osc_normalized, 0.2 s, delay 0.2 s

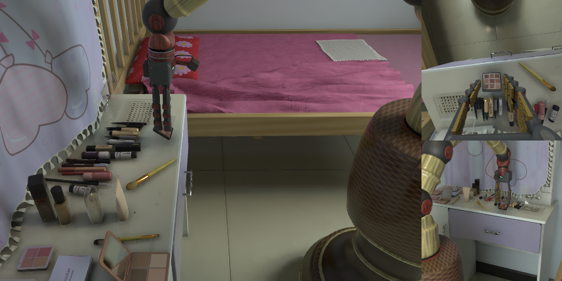R 592 451 76, 3 2 -100, -65 76 -1, 55. Camera -75 952 607, 56 -57 -59, -72 -70 0

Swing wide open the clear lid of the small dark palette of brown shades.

[0.054, 0.042, -0.037, -0.089, 0.089, 0.013, 0.26]
